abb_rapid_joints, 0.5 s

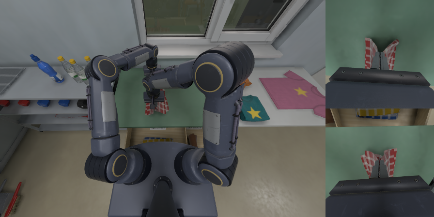R joints -47 44 -11 100 -13 47 43, 400 49 894, 6 0 -100, -8 100 0, 2. L joints -7 61 20 56 -36 77 -145, 604 67 893, -5 -1 -100, 8 -100 0, 2. Torso joints 484. Base. Head 0 60. Camera 40 0 1480, 50 0 -87, 0 -100 0
T_ROB_R: MoveAbsJ [-47.2,44.3,-11.2,100.2,-13.5,46.7,43.3], vmax, fine, tool0;
T_ROB_R: g_MoveTo 2.1;
T_ROB_L: MoveAbsJ [-6.8,61.3,19.7,56.0,-36.1,77.0,-144.5], vmax, fine, tool0;
T_ROB_L: g_MoveTo 2.1;
Set_torso [483.9];
Set_base [0.0,0.0,0.0];
Set_head [0.0,60.2];

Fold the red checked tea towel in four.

T_ROB_R: MoveAbsJ [-46.7,41.2,-10.6,97.5,-13.5,52.4,40.5], vmax, fine, tool0;
T_ROB_R: g_MoveTo 1.2;
T_ROB_L: MoveAbsJ [-8.0,60.8,19.8,50.9,-35.1,82.1,-144.8], vmax, fine, tool0;
T_ROB_L: g_MoveTo 0.0;
Set_base [-0.2,0.0,0.0];
